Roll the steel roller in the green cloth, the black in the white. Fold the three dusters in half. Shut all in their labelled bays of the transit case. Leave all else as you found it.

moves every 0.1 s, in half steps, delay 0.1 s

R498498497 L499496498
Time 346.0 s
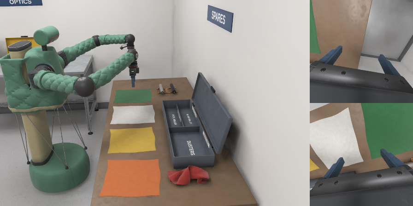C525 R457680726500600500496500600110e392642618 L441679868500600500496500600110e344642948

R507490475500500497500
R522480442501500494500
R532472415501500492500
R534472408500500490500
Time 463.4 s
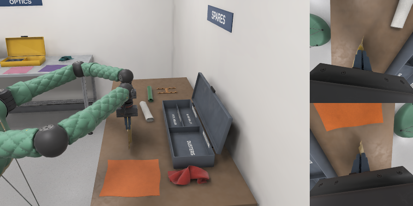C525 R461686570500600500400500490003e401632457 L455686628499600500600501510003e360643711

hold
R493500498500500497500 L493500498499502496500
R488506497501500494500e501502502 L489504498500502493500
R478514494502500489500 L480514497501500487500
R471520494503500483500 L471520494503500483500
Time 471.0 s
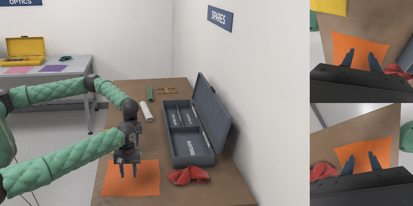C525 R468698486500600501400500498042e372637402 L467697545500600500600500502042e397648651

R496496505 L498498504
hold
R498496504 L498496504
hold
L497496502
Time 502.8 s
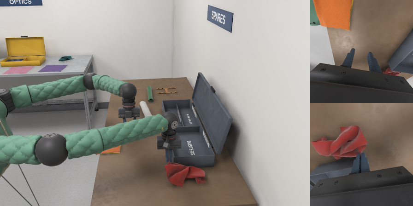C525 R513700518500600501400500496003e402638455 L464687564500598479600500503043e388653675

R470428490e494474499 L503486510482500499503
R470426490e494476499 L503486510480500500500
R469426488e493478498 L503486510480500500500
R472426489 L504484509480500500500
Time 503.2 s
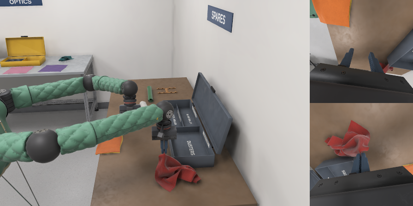C525 R507686515500600501400500496003e398630448 L465684566501594465600500503046e386658680

R470428490 L502486509482500499504
R471426491 L504486512482500499500
R471426494e496478508 L503484510480500500500
R472426493e494474509 L501484512480500500500
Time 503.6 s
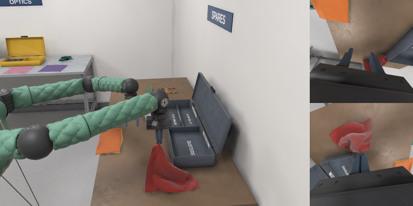C525 R501671513500600501400500496003e395623444 L466682568501588453600500503050e383662685

R472426493 L501486512480500500505
R472426493 L503484510480500500500
R474426495 L503486510482500499500e493530508
R473426497 L503484510482500499500e493526508
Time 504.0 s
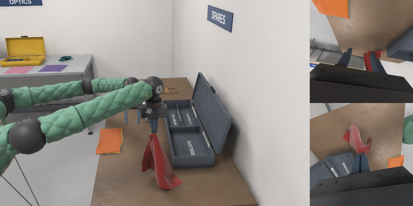C525 R496656512500600501400500496003e391616441 L467679571501581441600500503055e380668689

R472424496 L503484510479500498504e492530509
R472426496 L503484510479500498500
R472426496e496472518 L503482510480500500503
R472426496 L503486510480500500500
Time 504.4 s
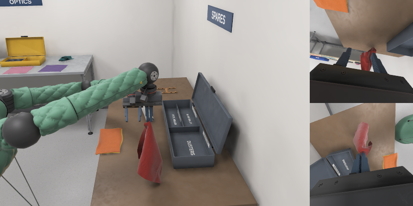C525 R491641511500600501400500496003e387610440 L468676573502572430600500503062e377672693

R472426496 L501484512482500499500
R475430496 L502484513482500499500
R476434495 L503484510483500500503
R479442495e501482522 L503488508486500501500
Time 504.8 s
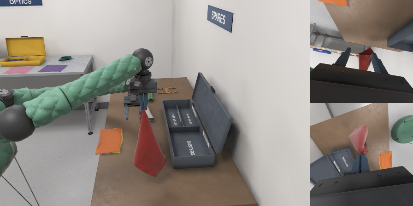C525 R486627510500600501400500496003e384603440 L469674576503562421600500503065e374678696

R480450497 L502488506487500499500
R483460497 L499488506489500498500
R486468498 L498492504492500499500
R492478499 L498494501
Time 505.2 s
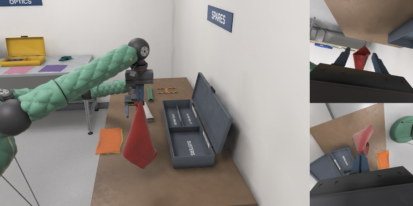C525 R483617510500600501400500496003e382598440 L469672577503555416600500503065e373682697

R494486499 L500494500497500500500
R496492498
L497496500
hold
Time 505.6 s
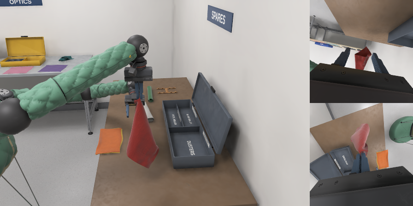C525 R482615510500600501400500496003e381597441 L469672578503553415600500503065e373683697

hold
hold
hold
R496498498
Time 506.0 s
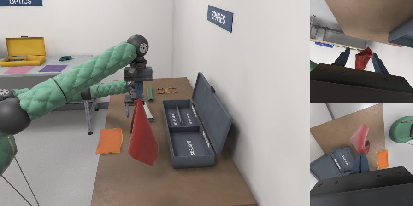C525 R482615510500600501400500496003e381597441 L469672578503553415600500503065e372683697

R495498496 L498496497
hold
hold
hold
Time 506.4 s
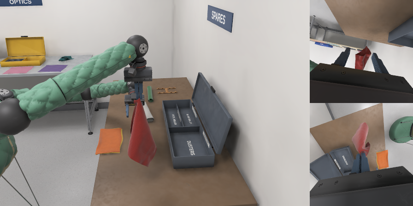C525 R482615509500600501400500496003e381597440 L469671577503553415600500503065e373683697

hold
hold
hold
hold
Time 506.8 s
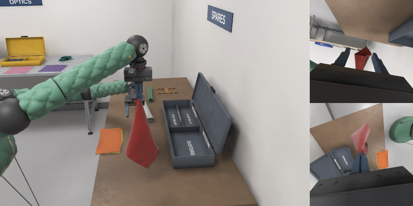C525 R482615509500600501400500496003e381597440 L469671577503553415600500503065e373683697

hold
hold
hold
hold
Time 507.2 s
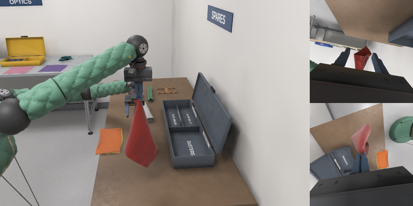C525 R482615509500600501400500496003e381597440 L469671577503553415600500503065e373683697

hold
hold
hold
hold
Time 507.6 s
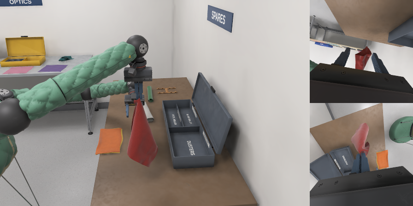C525 R482615509500600501400500496003e381597440 L469671577503553415600500503065e373683697

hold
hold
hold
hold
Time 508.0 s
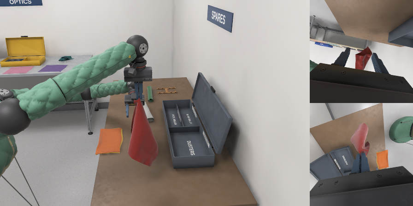C525 R482615509500600501400500496003e381597440 L469671577503553415600500503065e373683697

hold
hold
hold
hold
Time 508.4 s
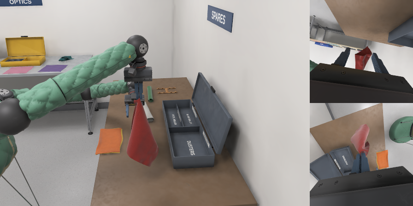C525 R482615509500600501400500496003e381597440 L469671577503553415600500503065e373683697

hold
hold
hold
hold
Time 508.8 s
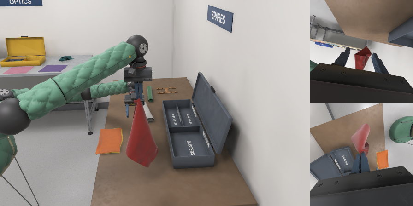C525 R482615509500600501400500496003e381597440 L469671577503553415600500503065e373683697

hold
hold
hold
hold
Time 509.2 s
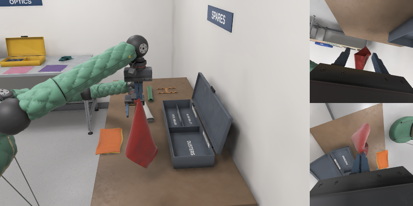C525 R482615509500600501400500496003e381597440 L469671577503553415600500503065e373683697

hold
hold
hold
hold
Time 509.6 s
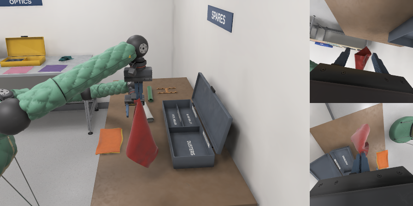C525 R482615509500600501400500496003e381597440 L469671577503553415600500503065e373683697

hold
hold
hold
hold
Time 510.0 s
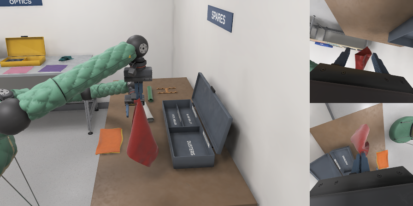C525 R482615509500600501400500496003e381597440 L469671577503553415600500503065e373683697

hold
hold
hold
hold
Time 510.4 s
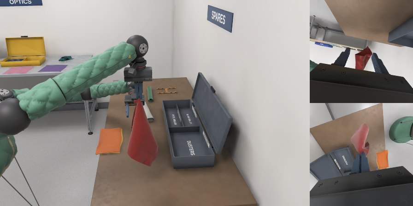C525 R482615509500600501400500496003e381597440 L469671577503553415600500503065e373683697

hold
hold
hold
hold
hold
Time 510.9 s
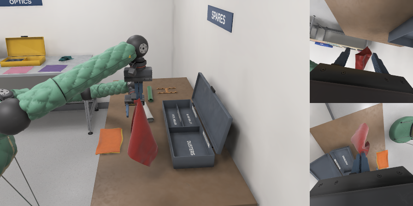C525 R482615509500600501400500496003e381597440 L469671577503553415600500503065e373683697

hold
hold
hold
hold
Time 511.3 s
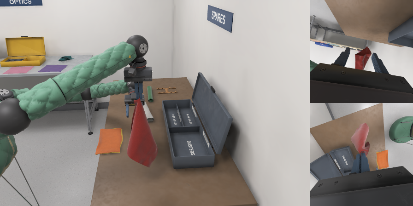C525 R482615509500600501400500496003e381597440 L469671577503553415600500503065e373683697

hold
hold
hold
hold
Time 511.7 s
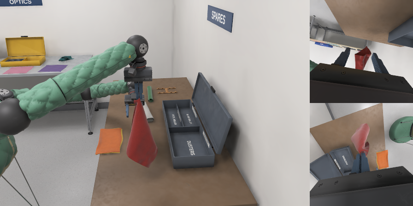C525 R482615509500600501400500496003e381597440 L469671577503553415600500503065e373683697

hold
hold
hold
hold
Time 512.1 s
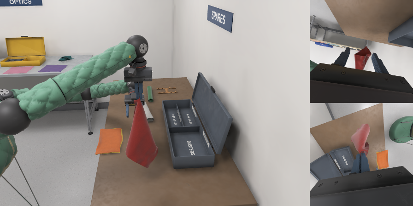C525 R482615509500600501400500496003e381597440 L469671577503553415600500503065e373683697

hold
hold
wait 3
R497498500499502498500
R497498500499504498500 L498496497
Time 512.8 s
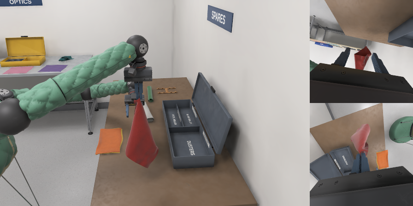C525 R482615509500600501400500496003e381597440 L469671577503553415600500503065e373683697

R494496499500508500500 L499496496
R496496498500512500500 L501496494498500501500
R496496498500518500500 L501496492497500500500
R494498499500522500500e509502518 L502496489
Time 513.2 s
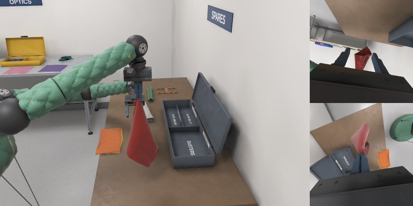C525 R482615509500600500400500503003e381597440 L470671577502552415600500503065e373683696

R494498499500526500500 L503496488497500500500e513502483
R493496498500530500500 L504496485497500500497e515506479
R493494498500532500500 L504496485497500500500e513506481
R493496498500536500500 L505498484497500500500e515512477
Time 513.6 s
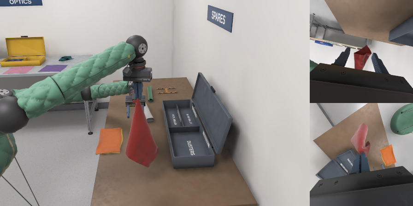C525 R481615509500600500402500520003e380595440 L471671575503551414600500503065e374683695

R494498499500538500500 L507494485e515510477
R494498499500536500500 L507496485497500500497e515510477
R494496499502536499500 L507494485496498501500
R493496498502536499500 L505496484496498501500
